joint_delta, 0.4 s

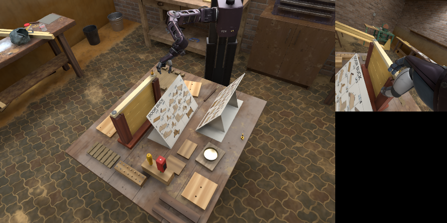R joints 117 54 -121 80 56 -78 111, 605 -439 380, 35 -10 -93, 22 -96 18, 43, tips 13 12 104, 20 67 105, 6 67 105, -8 34 55, -18 33 50. Torso joints 741. Base. Camera 1628 -281 1232, -63 -11 -77, -7 99 -8

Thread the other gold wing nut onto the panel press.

R479512508598431513596501t500500500i500500500m500500500r500500500l500500500 B500500500
